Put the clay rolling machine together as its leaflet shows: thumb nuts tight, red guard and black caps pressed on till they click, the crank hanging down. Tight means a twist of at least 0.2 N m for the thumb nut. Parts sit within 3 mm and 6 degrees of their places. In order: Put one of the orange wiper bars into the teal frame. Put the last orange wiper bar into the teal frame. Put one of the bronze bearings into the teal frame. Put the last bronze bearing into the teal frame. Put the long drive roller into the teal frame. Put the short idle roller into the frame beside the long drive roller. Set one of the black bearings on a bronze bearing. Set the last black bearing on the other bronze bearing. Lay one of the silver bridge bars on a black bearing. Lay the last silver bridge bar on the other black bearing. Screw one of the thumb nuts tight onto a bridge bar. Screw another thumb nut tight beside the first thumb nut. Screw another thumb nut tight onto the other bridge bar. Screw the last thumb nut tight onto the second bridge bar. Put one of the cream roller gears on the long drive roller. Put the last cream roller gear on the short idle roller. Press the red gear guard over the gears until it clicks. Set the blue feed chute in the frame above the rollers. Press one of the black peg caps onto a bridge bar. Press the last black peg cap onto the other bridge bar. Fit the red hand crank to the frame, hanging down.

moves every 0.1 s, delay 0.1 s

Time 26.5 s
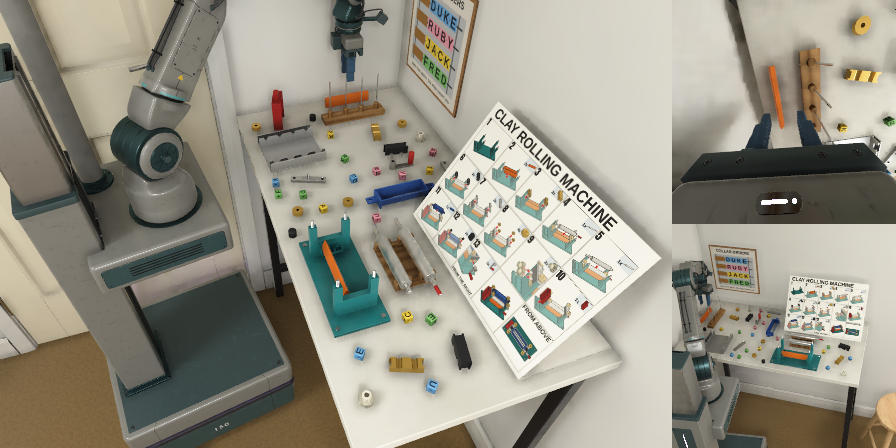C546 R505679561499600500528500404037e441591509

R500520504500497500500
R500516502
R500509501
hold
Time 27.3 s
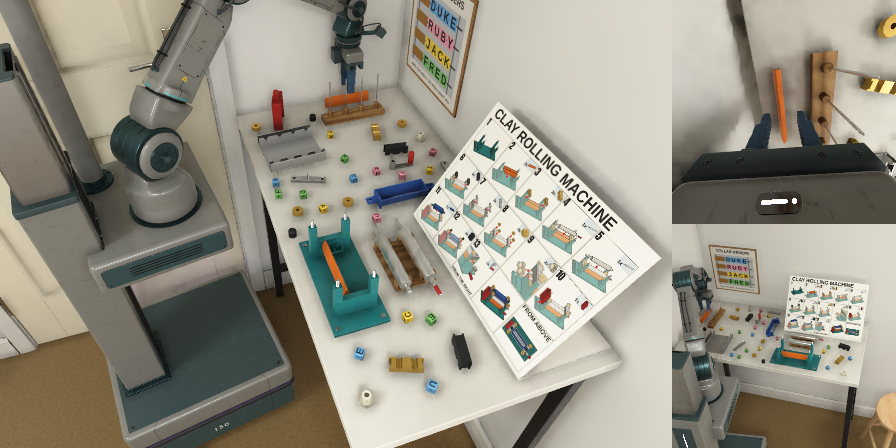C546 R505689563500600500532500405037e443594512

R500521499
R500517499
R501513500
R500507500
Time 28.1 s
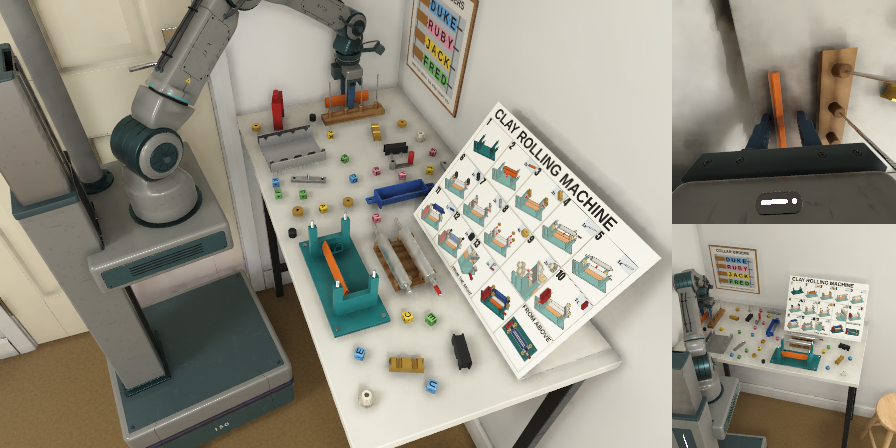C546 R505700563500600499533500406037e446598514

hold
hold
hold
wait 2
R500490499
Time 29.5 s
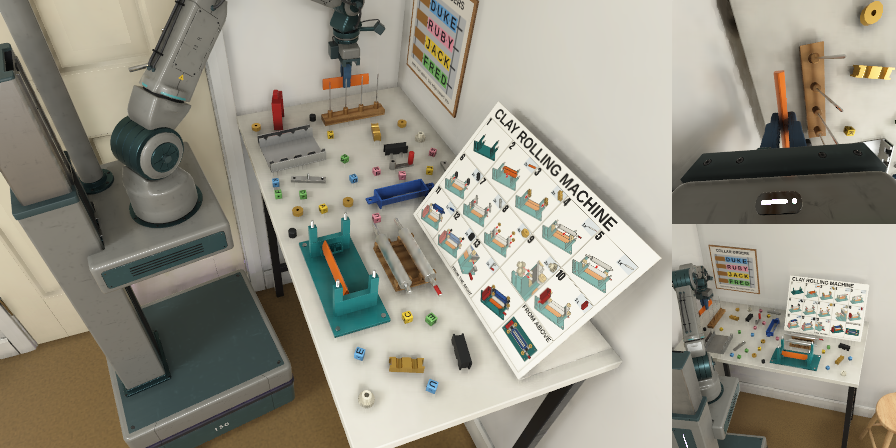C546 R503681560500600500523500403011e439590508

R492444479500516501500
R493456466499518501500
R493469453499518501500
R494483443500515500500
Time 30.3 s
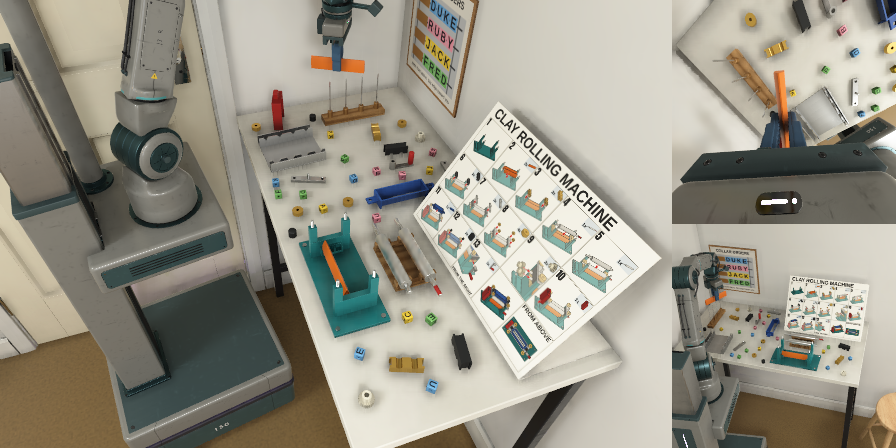C546 R498654525500600500478500402011e423572484

R497505439500513500500
R498505439500513501500
R498505439499513501500
R497505439499513500500
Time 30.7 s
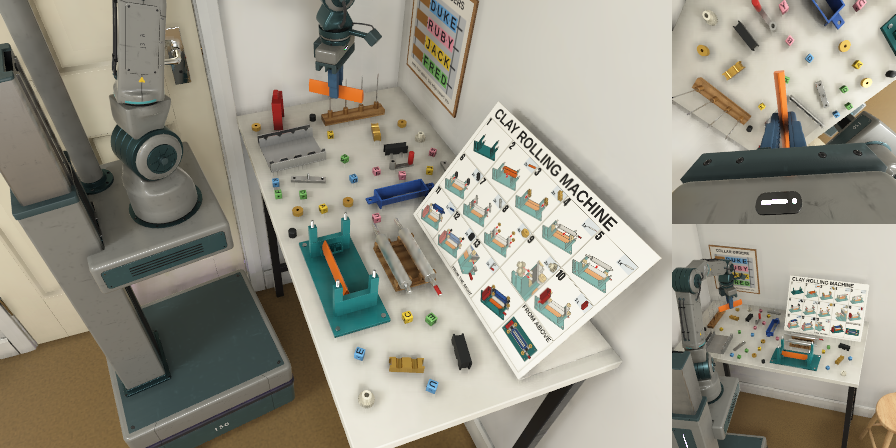C546 R496656498500600500460500408011e418568473

R497505439500513500500
R498505439500513500500
R498505439499513500500
R497505439499513500500
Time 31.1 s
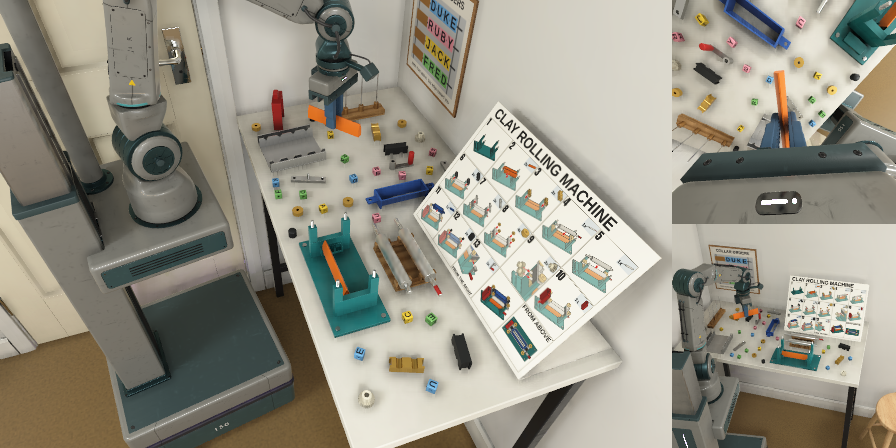C546 R495659472499600501443500418011e414567466

R498505439500513500500
R498506439500513500500
R497505439499513500500
R497505439499513500500
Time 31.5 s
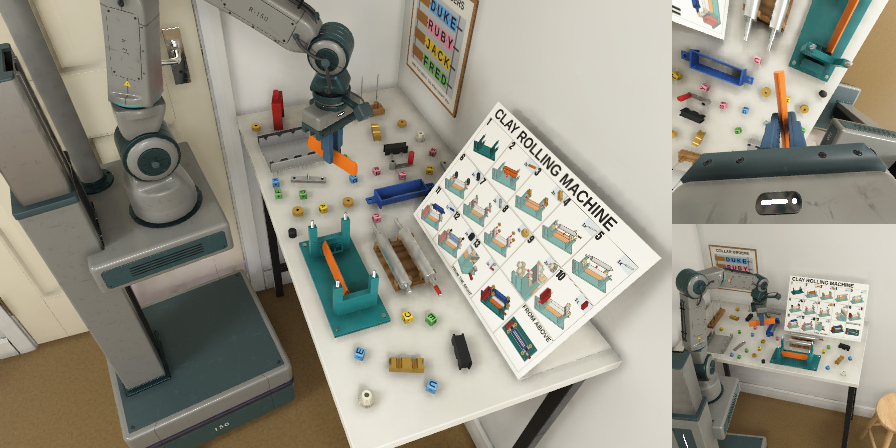C546 R494661446499600501428500431011e416567462

R498506439499513500500e524506501
R502512441500513500500
R506519446500514500500
R513532456499515500500
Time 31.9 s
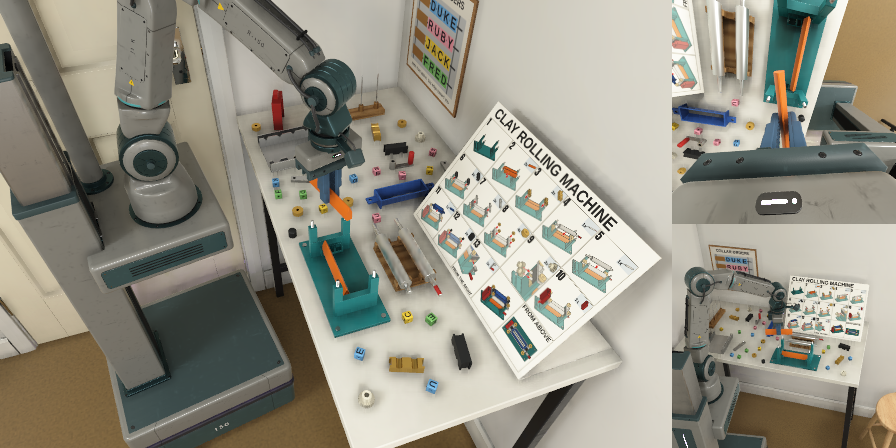C546 R494664420499600501416500446011e426570462

R519542468499514499500
R518543481499511499500
R514538489500508500500
R508528496500504500500
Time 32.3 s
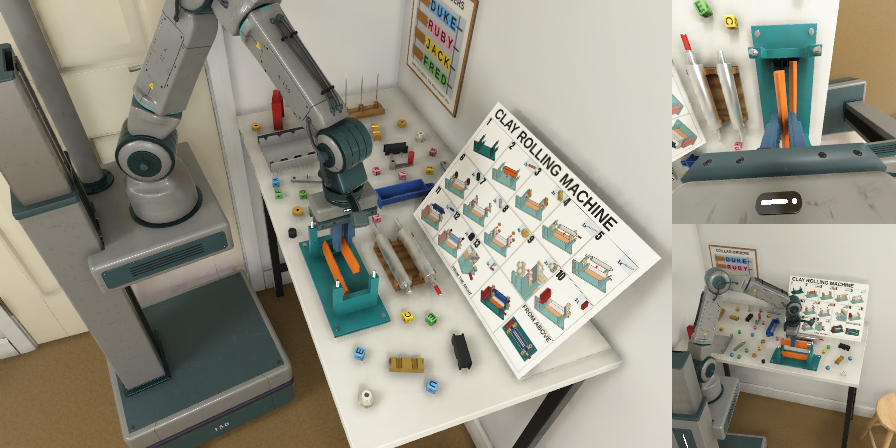C546 R500680405499600501407500464011e447579460

R504520500
R500510501
R500503501
hold
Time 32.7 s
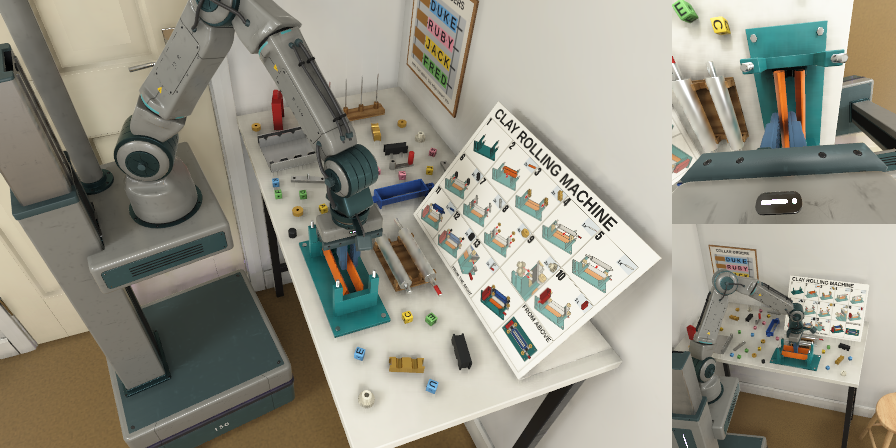C546 R503690404499600500406499467011e454583459

hold
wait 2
R500501500
R500503500499501499500
R500505500
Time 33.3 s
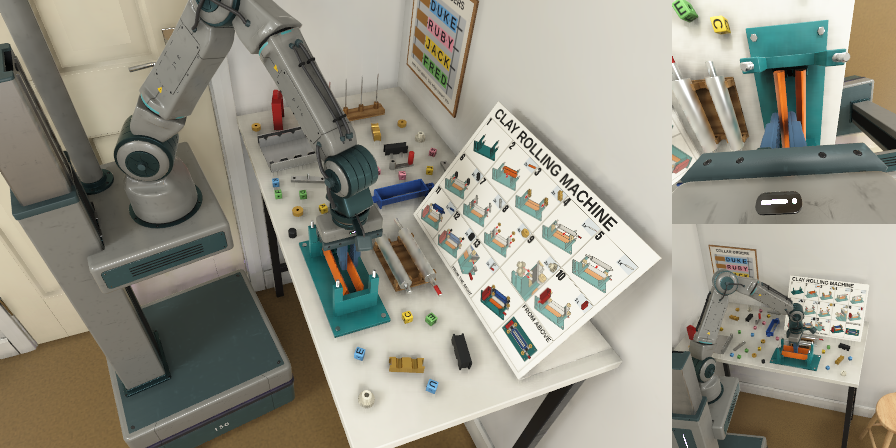C546 R503690404499600500406500467011e454583459

R500505501
R500505500
R500505500
R500507500
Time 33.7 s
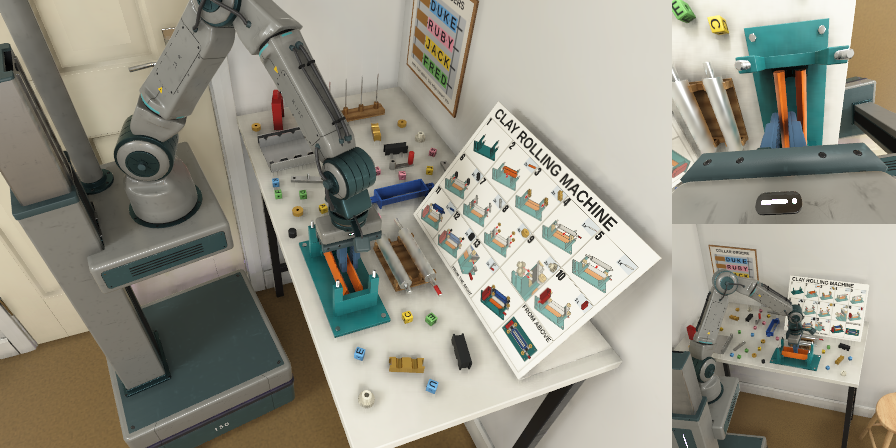C546 R503692404501600499405500468011e454583459

R500508500
R500507500
R500500500500500500500
R500500500501500501500
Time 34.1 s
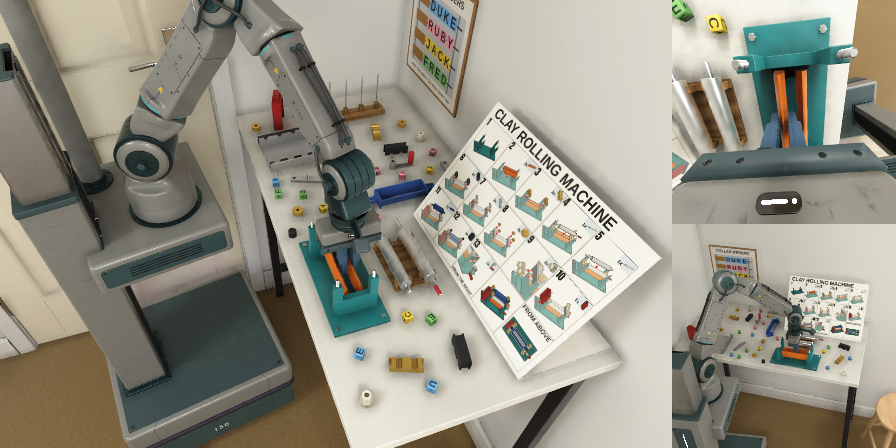C546 R503693404501600499405500468011e455584459

hold
R500501500500500500500
hold
hold
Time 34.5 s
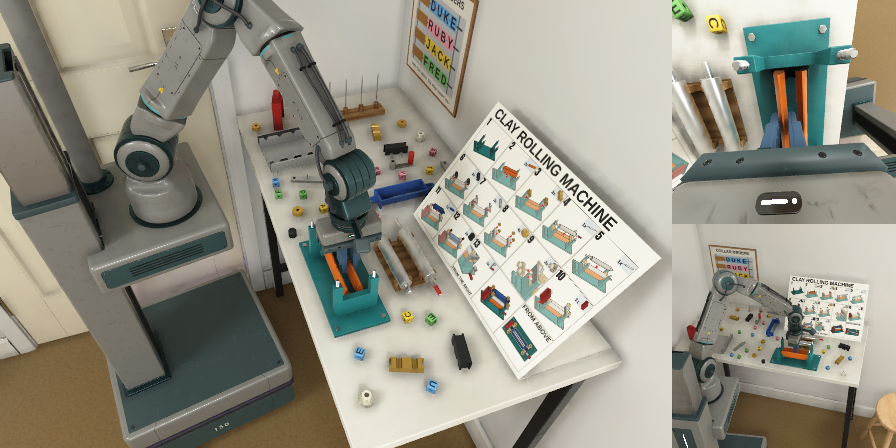C546 R503693404501600499405500468011e454584459

R500500500
R500500501
hold
R500501501501500500500
R500501501502500500500
R500502501503500501500
R500503500
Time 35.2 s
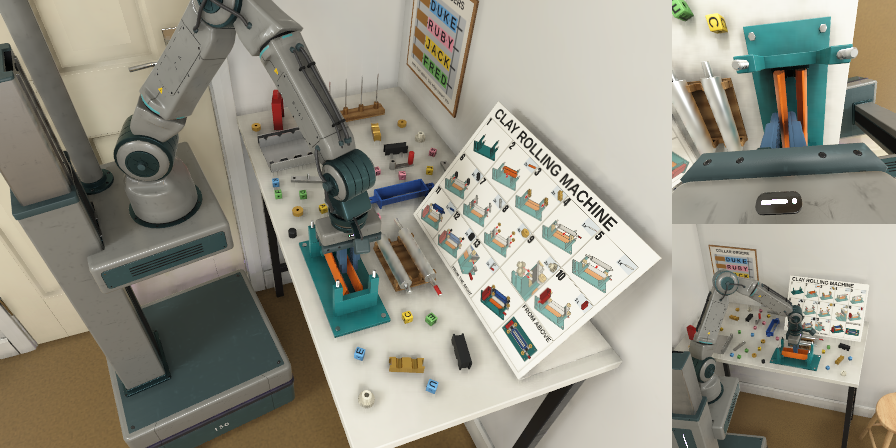C546 R503692404501600500405501468011e454584459

R500504500503500501500
R500504500504500501500
R500505500504500502500
R500500500499500500500
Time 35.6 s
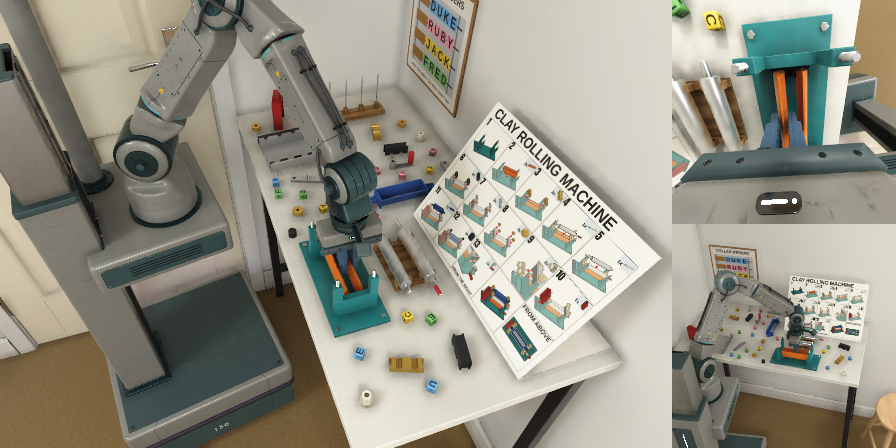C546 R503693404499600503405500468011e455584457

hold
hold
hold
R501501499
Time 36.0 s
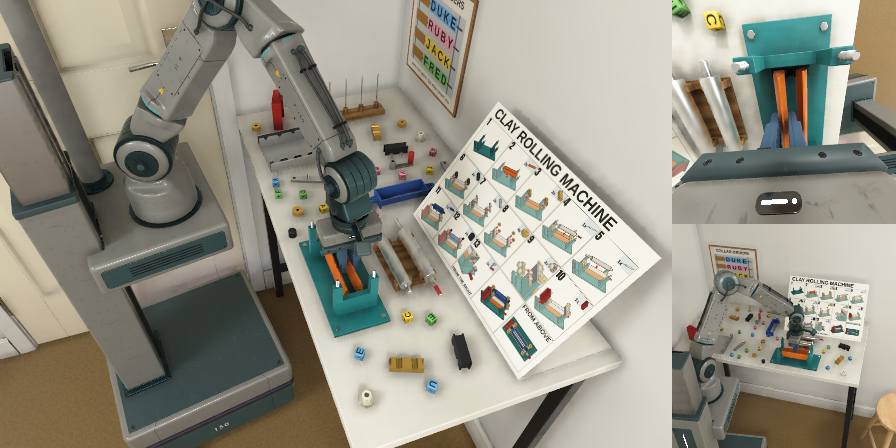C546 R503692404499600502405500468011e455584458

hold
hold
R500499499501500500500
R500497499
R500497500501500500500
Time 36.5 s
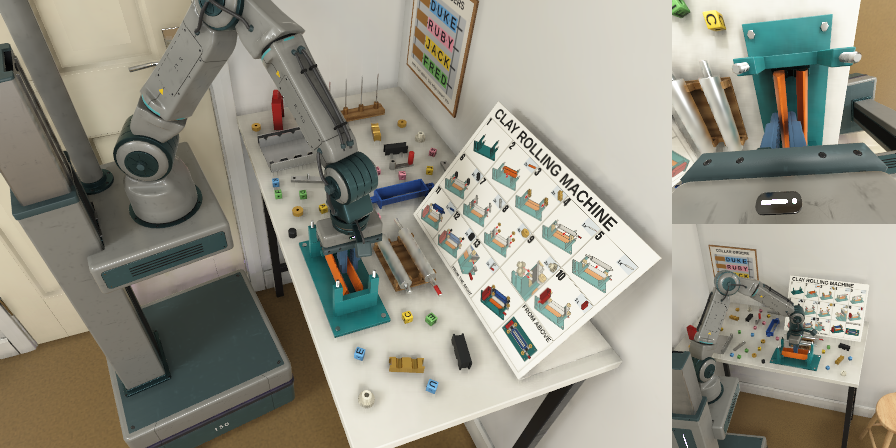C546 R503692404499600503405500468011e455584457

hold
hold
hold
R500500500
R500500501501500501500
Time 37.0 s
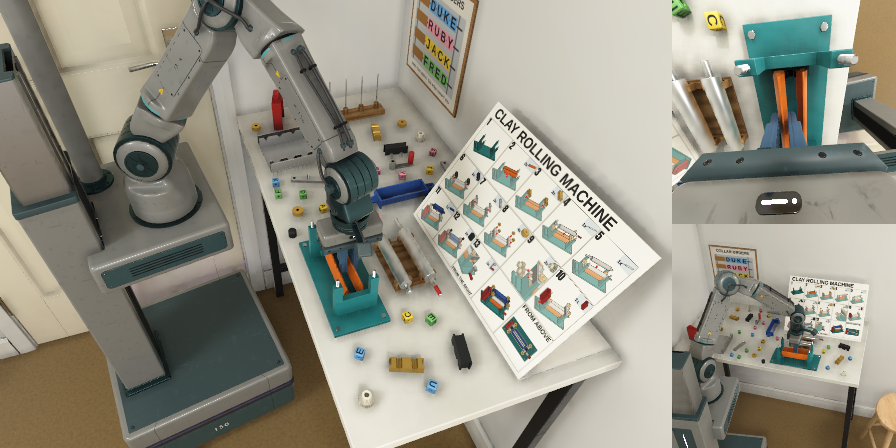C546 R503692404499600504405500468011e455584457

R500501501
R500501500502500501500
R500501500
R500501500503500500500
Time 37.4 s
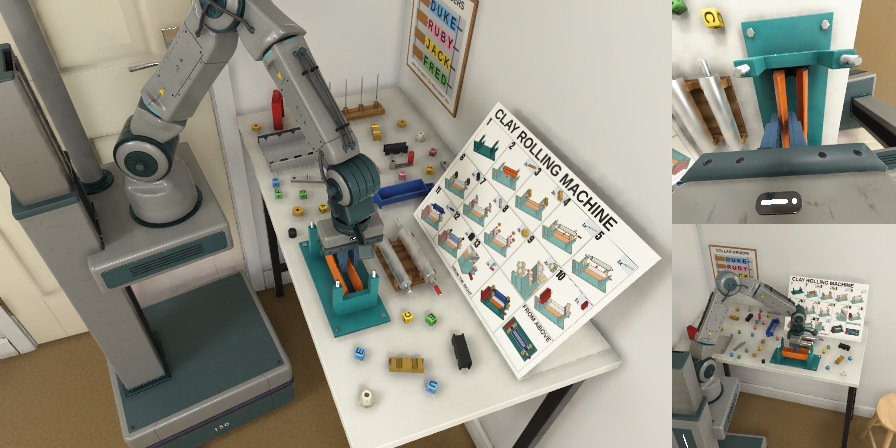C546 R503692404498600506405500468011e456585456

hold
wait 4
R499502501501501501500
hold
hold
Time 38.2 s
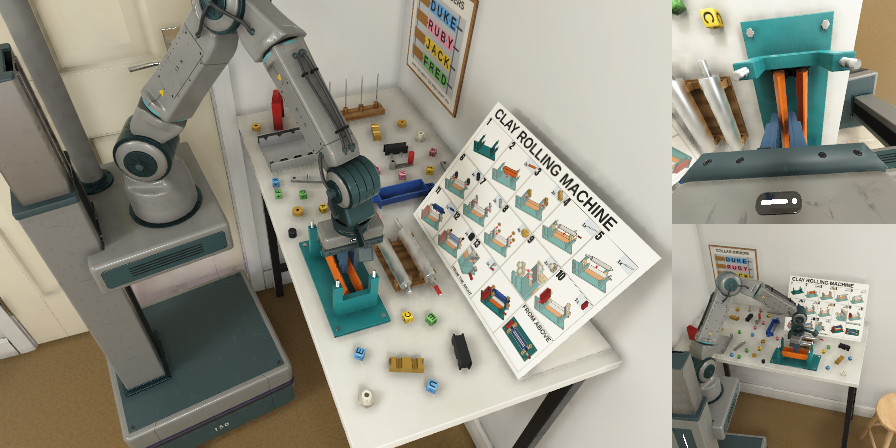C546 R503692404498600507405500468011e456585456

R499500501
R499499501
hold
hold
hold
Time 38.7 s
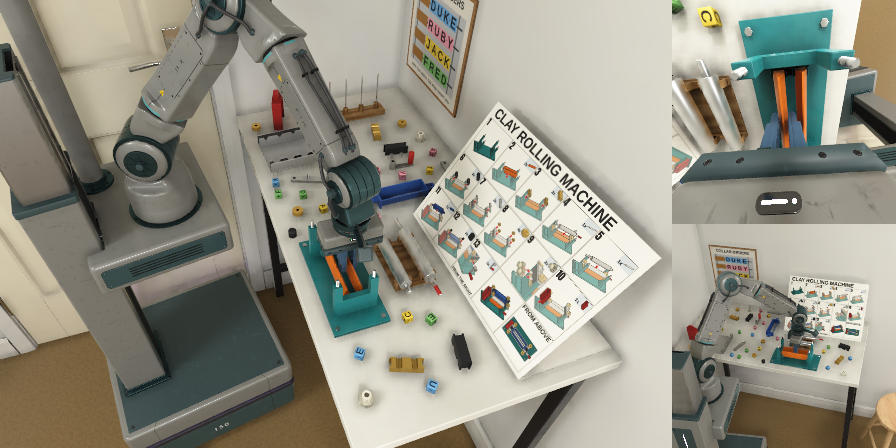C546 R502692405497600508405500468011e456585455

R500499500500499500500
hold
R501499500
hold
hold
